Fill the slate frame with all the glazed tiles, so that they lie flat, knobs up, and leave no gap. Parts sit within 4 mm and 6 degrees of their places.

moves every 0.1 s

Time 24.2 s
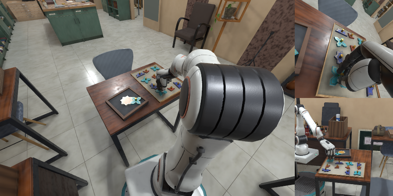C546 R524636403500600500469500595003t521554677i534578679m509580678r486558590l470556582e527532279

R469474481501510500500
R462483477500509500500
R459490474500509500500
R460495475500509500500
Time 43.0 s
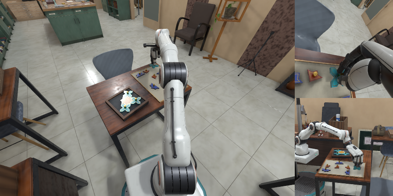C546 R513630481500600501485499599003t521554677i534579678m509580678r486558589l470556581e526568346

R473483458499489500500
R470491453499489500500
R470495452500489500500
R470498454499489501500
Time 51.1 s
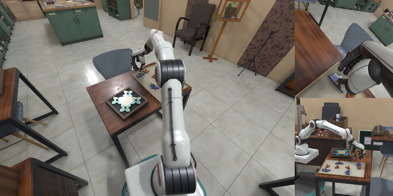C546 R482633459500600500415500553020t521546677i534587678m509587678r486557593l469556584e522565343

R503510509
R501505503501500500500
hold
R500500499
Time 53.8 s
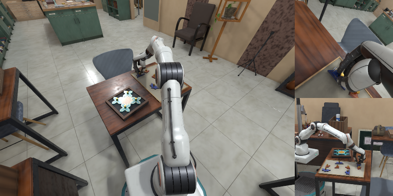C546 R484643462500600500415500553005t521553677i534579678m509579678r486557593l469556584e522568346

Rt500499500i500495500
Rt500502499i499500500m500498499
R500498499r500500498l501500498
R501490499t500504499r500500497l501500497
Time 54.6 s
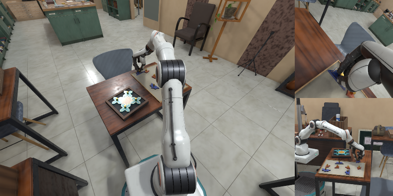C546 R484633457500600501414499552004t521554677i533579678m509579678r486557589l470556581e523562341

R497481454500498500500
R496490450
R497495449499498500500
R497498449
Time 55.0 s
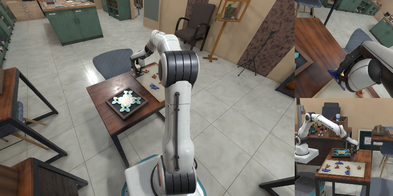C546 R483627437499600502413499550004t521554676i533578678m509579678r486557589l470556581e523546322

R497498448499498500500
R496499448499498500500
R497499449499497500500
R497499448
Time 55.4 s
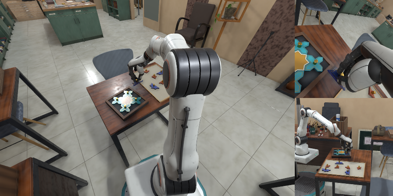C546 R481627415499600502412498547004t521554676i533578678m509579678r486557589l470556581e524537303

R497499449498498500500
R497499449498498500500
R497500449498498500500
R497501449498498500500
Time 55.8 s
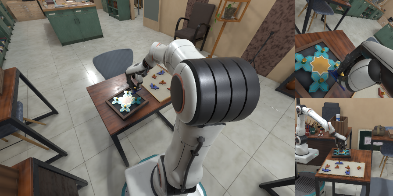C546 R480627393499600502411498545004t521554676i533578678m509579678r486557589l470556581e525532284

R497502449499498500500
R498505453499498501500
R498509459498498501500
R499515474498498500500
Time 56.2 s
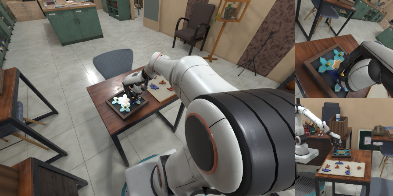C546 R479630373498600503410497543004t521554676i533578678m509579678r486557589l470556581e528532266

R499518488498498500500
R500514497
R500507500
hold
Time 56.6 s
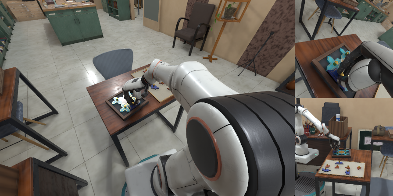C546 R479636370498600501409498542004t521554676i533579678m509579678r486557589l470556581e528532267

hold
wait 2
R501500500
R501500501
hold
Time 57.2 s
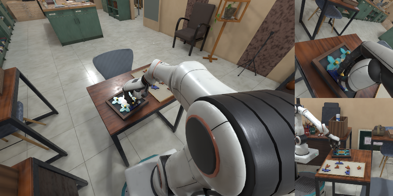C546 R479636370498600501409498542004t521554676i533579678m509579678r486557589l470556581e527532267

hold
hold
R501502500500499501500
R501503501500499502500
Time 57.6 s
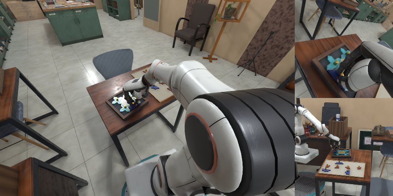C546 R479637370497600501409497541004t521554676i533579678m509579678r486557589l470556581e527532268

R501504501
R500504500
R500505500
R500506500
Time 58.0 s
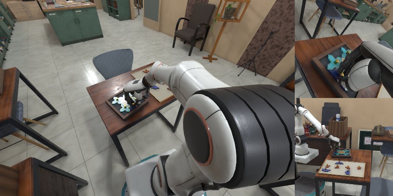C546 R479639371496600501409496541004t521554676i533579678m509579678r486557589l470556581e527532269

R500504500
R500502499
hold
R501500500
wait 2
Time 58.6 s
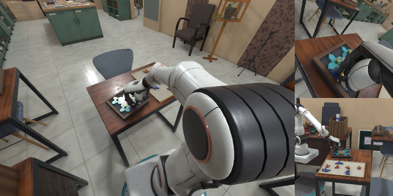C546 R479640371496600501409496541004t521553677i533579678m509579678r486557589l469556580e527532270

Rt500501500l500500499
Rm500499500l500500499
Rt500499500i500501500m500501500l500500501
Rt500499500i500502500m500502500l500500501
Rt500498500i500503500m500502500
Rt500497500i500503500m500503500
Rt500494500i500506500m500507500r500500501
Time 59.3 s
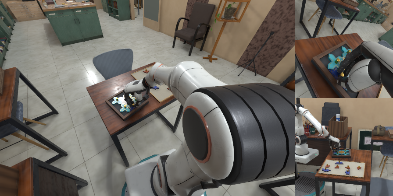C546 R479640371496600501409496541010t521551677i533582678m509582678r486557589l469556581e527532270

Ri500506500r500500503l501500502
hold
Rr500500503l501500502
R500498500t500499500l500500502
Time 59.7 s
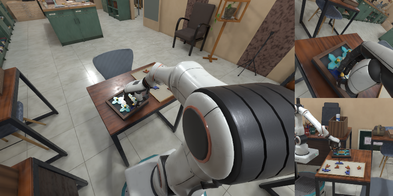C546 R479640371496600501409496541020t521546677i533587678m509588678r486557593l470556583e527532270

R500491500
R502482501500501500500
R510479512500502500500
R520481524500503499500
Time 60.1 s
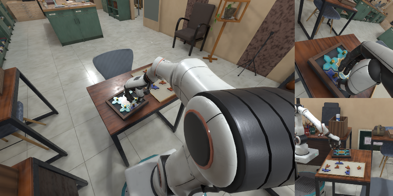C546 R482633374496600501410496543020t521546677i533587678m509588678r486557593l470556585e527532268

R528488535499503499500r499500501
R533493540499504500500
R535497543500504499500
R534499543500504499500
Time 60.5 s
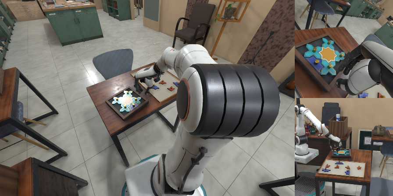C546 R496630392497600500412497548021t521546677i533587678m509588678r486557594l469556585e526532281

R535500544500504499500
R535500543501503499500
R535500542501503498500
R535500543501504498500
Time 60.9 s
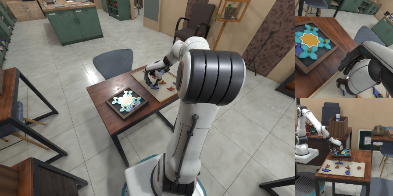C546 R511630411498600500414499552021t521546677i533587678m509588678r486557594l469556585e530535298

R534501543501504499500
R534501542501504499500
R532503539501504499500
R529506536501504499500
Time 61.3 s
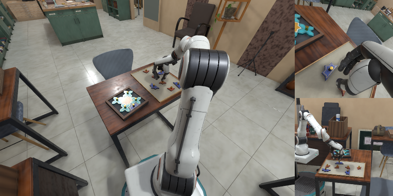C546 R525631429499600499417499556021t521546677i533587678m509588678r486557594l469556585e535542315

R522510528501503499500
R514512518501503499500
R507510508
R502506502
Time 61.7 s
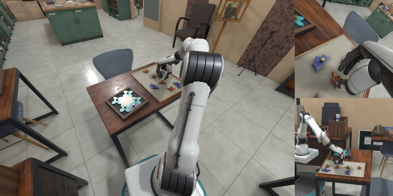C546 R530636436499600499419500559021t521546677i533587678m509588678r486557594l469556585e538547323

hold
R499500499501500499500
hold
hold
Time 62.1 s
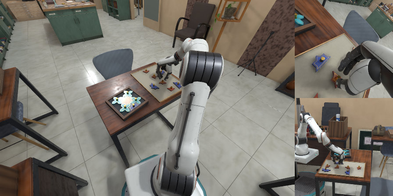C546 R530637436500600500419500559021t521546677i533587678m509588678r486557594l469556585e538547323

hold
hold
hold
R499498498
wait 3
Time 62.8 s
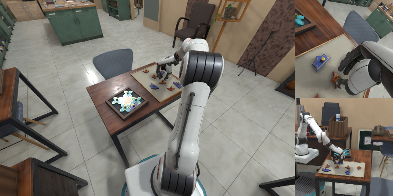C546 R530636436500600500419500559021t521546677i533587678m509588678r486557594l469556585e538547323

R502501500
R503503500
R502508499
R501511499
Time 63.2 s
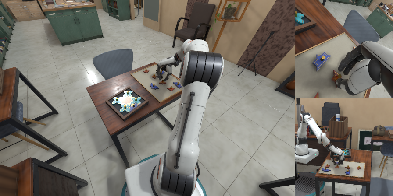C546 R531639436500600500419500559021t521546677i533587678m509588678r486557594l469556585e538547323

R500512499
R500509499
R500505499
R500501499
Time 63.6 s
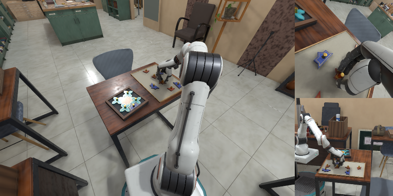C546 R531643436500600500419500559021t521546677i533587678m509588678r486557594l469556585e539548324

hold
Rt500503500i500497500m500496500
Rt500505500i500495500m500494500
Rt500505500i500495500m500494500
Rt500505500i500494500m500494500
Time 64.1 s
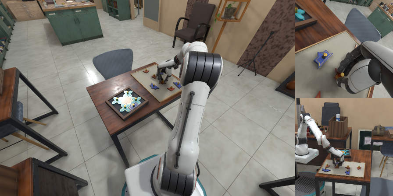C546 R531643436500600500419500559012t521550677i533583678m509582678r486557594l469556585e539548324

Rt500505500i500494500m500494500
Rt500505500i500494500m500493499
Rt500500499i500494500m500498499
Rt500503499i500498499m499497498r500500499l501500499
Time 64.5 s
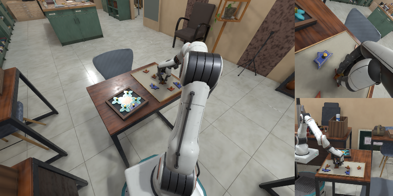C546 R531643436500600500419500559004t521552677i534577679m510578679r486557594l469556585e539548324

R500498499r500500497l501500498
R500489499i500501499r500501496l501500497
R498479498l500500497
R489472494
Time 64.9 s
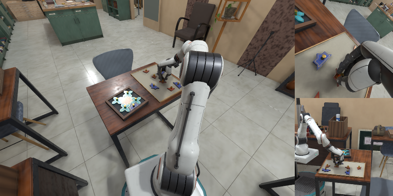C546 R531639436500600500420500559003t521553677i534578678m509577678r486558590l470556582e538547323

R478471490
R467475486
R459483483500499500500i499499500m500499500r500500499l501501499
R455490481
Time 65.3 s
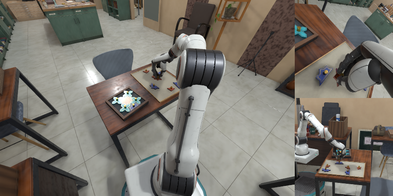C546 R518629430500600500419500559004t522553677i534578678m509577678r486558590l469556581e533542315

R453494480500499501500
R453497480
R453499480
R454499481501500501500
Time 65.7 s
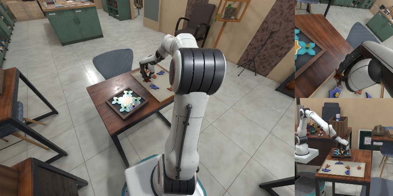C546 R497628422500600500419500558004t522553677i533578678m509578679r486558589l470557580e527538307

R454499480
R454500480
R454502481500499501500
R457505482
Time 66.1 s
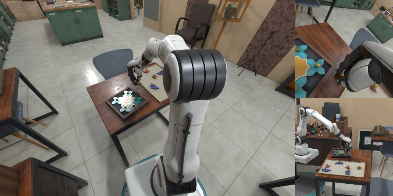C546 R477628414500600501419499558004t522553677i533578678m509578679r486558589l470557580e523536300

R463509484
R478514489501499501500
R491518495
R498514499
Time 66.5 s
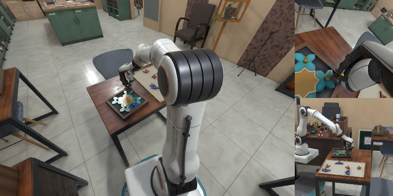C546 R466634409500600501418499557004t522553677i533578678m509578679r486558589l470557580e521535299

R501507500
hold
R501499499500500501500
hold
